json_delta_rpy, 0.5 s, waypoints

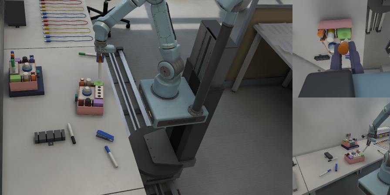R 427 -149 193, 7 18 -98, -100 6 -6, 14. Base. Camera 774 1285 1313, -32 -67 -67, -94 28 16

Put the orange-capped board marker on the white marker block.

{"arm": {"position": {"x": 12.5, "y": 111.1, "z": 30.0}, "rotation": {"roll": -25.9, "pitch": 2.3, "yaw": 1.5}, "grip": 0.00}, "base": {"forward": 0.0, "left": 0.2, "turn_left": 0.0}}
